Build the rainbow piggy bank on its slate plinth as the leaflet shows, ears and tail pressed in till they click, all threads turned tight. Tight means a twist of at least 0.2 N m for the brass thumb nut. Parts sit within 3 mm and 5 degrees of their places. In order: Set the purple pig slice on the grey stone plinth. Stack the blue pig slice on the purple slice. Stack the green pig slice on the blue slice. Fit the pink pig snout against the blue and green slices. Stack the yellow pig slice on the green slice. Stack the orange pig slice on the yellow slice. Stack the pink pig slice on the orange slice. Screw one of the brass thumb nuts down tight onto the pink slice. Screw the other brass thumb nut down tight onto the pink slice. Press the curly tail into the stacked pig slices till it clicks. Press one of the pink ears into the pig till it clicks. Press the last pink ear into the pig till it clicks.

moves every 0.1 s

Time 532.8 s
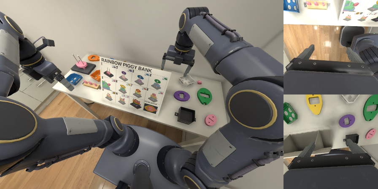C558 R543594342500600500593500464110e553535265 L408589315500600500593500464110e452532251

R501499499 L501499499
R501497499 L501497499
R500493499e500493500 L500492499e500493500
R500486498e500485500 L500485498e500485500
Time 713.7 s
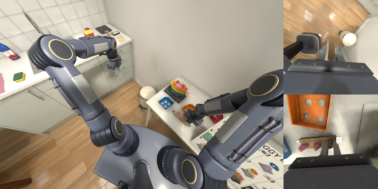C558 R587684301500600500565500424015e586550280 L453637383500600500536500593029e431548314

hold
hold
hold
R500482499
R500464501
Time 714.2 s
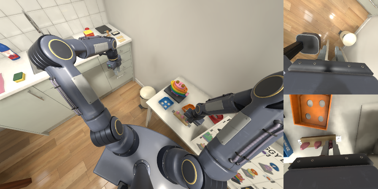C558 R587679301500600500565500424011e586548277 L453637383500600500536500593029e431548313

R499450507e498473455
R497446515e497478458
R494449527500502500500
R489456537500505500500
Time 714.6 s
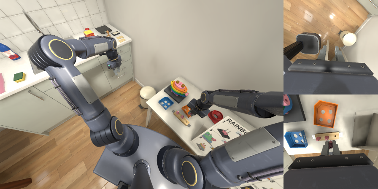C558 R585658310500600500564500423011e584539261 L453637383500600500536500593029e431549314

R483466541500514500500
R477472542500523500500
R474481536500529500500
R475488530500532500500
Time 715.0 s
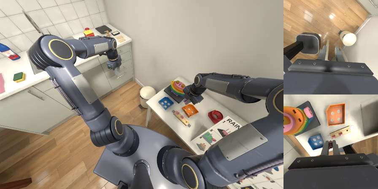C558 R576648326500600500535499406011e577538266 L453637383500600500536500593029e431549314

R478492529500532500500
R481492533501533501500
R485493539501533500500
R489493545501533500500
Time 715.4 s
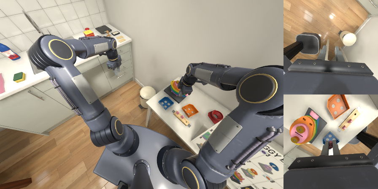C558 R568645342500600499487500401011e568541275 L453637383500600500536500593029e431549314

R494493551501532500500
R498493555501531500500
R500493557501530500500
R502496559501530500500
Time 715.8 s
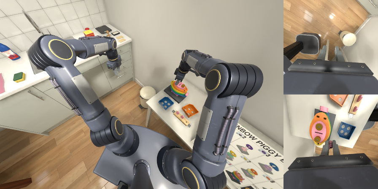C558 R567643362500600499450500414011e561552291 L453637383500600500536500593029e431548314

R503509553501527500500
R503523545501523500500
R502532528501514500500
R502530511
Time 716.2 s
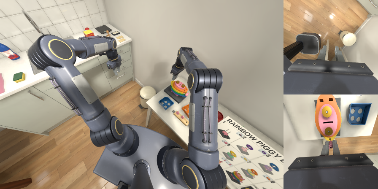C558 R567652381500600499425500434011e558570305 L453637383500600500536500593029e431548313

R502518501501501500500
R501507498
hold
hold
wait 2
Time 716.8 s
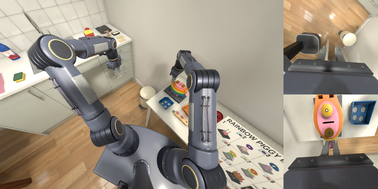C558 R567656381500600500425500434011e558572307 L453637383500600500536500593029e431548313

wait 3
R500499499
R500500500
R500503500
R500506499
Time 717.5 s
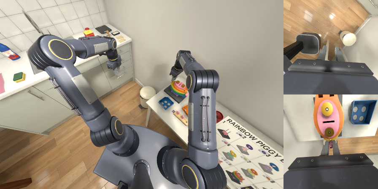C558 R567657382500600500425500434011e558573307 L453637383500600500536500593029e431548313

R500507499
R500507499
R501504499
hold
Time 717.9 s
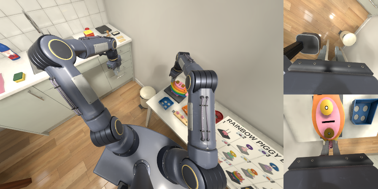C558 R567659382500600500425500434011e558574308 L453637383500600500536500593029e431548313

hold
hold
R500503498
R500507498
R501509499
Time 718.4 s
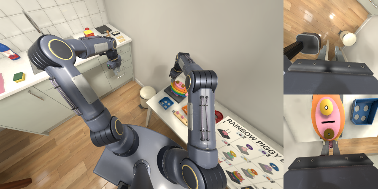C558 R567660382501600500425500434011e558574308 L453637383500600500536500593029e431548313

R501510499
hold
hold
hold
R501503498
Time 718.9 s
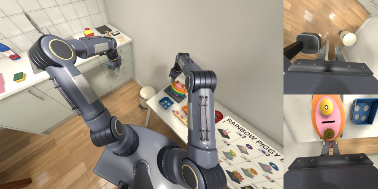C558 R567660382500600500425500434011e558575309 L453637384500600500536500593029e431549314

R501498498
R500496498
hold
hold
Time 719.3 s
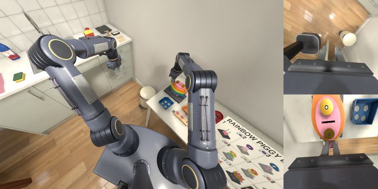C558 R567660382500600500425500434011e558574308 L453637383500600500536500593029e431548313

hold
hold
R500496498500500500510
hold
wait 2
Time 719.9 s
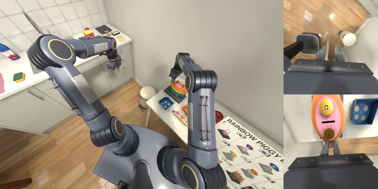C558 R567660381500600500425500434013e558574308 L453637383500600500536500593029e431548313

hold
hold
hold
hold
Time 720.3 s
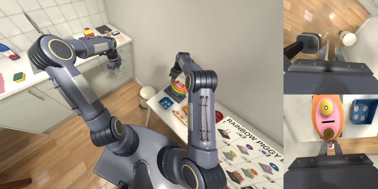C558 R567659382500600500425500434021e558574308 L453637383500600500536500593029e431548313

hold
R501481498
R501460496500500500494
R502446489
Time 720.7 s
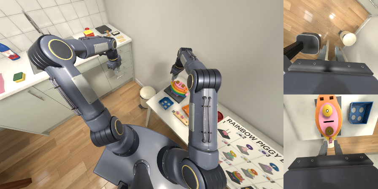C558 R567649381501600500425500434021e558571306 L453637383500600500536500593029e431548313

R504448477
R508466459
R510491445
R510514440
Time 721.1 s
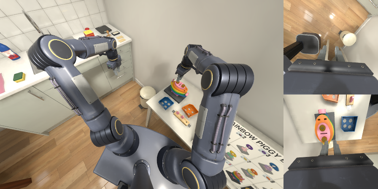C558 R570638367500600500425500434015e559554293 L453637383500600500536500593029e431548313

R510527441
R510532444
R510533444500500500500
R510533444e513489482
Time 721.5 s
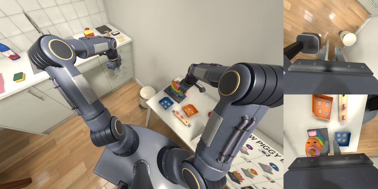C558 R574652340501600500425501434015e562544281 L453637383500600500536500593029e431549314

R510534443
R510534444
R509533446
R508529451
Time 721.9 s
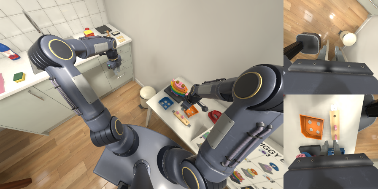C558 R578667318500600500425500434015e567542277 L453637383500600500536500593029e431549314

R507523460
R504513476
R501504491
R500500498
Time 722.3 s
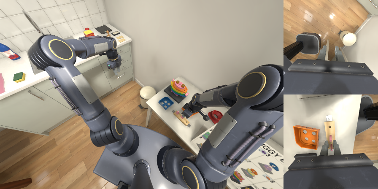C558 R580671310500600500425500434015e570542277 L453637383500600500536500593029e431549314

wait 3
R501500500
hold
hold
R500500499
hold
hold
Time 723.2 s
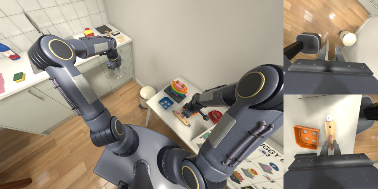C558 R580672310500600500424500434015e570542277 L453637383500600500536500593029e431549314

R500509499
R499518499
R499521499
R500518499
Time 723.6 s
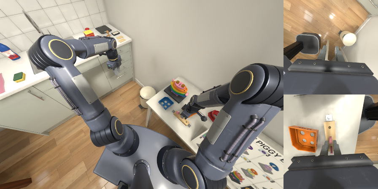C558 R579678310500600500425500434015e571546282 L453637383500600500536500593029e431549314

R501511498
hold
hold
hold
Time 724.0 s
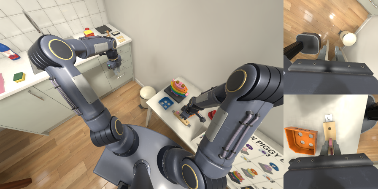C558 R580681310500600500424500434015e571548285 L453637383500600500536500593029e431548314

R500499499500501501484
hold
R500499499500500500500
R500500499
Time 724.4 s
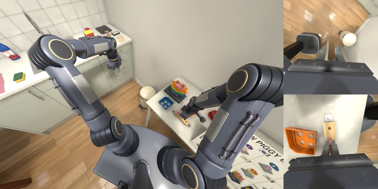C558 R579680310500600500424500435007e572548284 L453637383500600500536500593029e431549314

hold
hold
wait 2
R501481499
R501462500500499500500
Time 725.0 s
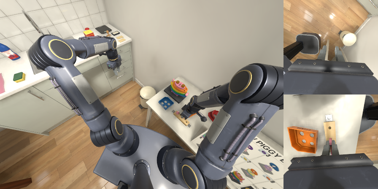C558 R580675310500600500424500435006e571546282 L453637383500600500536500593029e431549313

R501448505500495500500
R503445511500489500500
R506450523500479500500
R509464532500471500500
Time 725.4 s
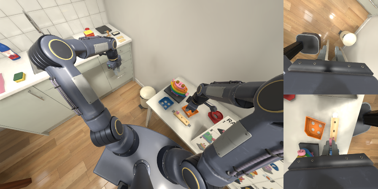C558 R581657315500600500436500423006e570537267 L453637383500600500536500593029e431549314

R510473538500467500500
R510479538500466500500
R510482538500466500500
R510483537500466500500
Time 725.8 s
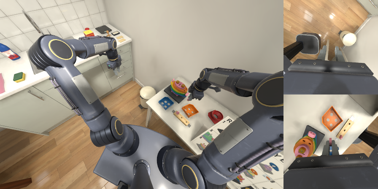C558 R585646334500600500485500401006e574540271 L453637383500600500536500593029e431549314

R510482537501466500500
R509483536501467500500
R509484537501467500500
R509486537500466500500
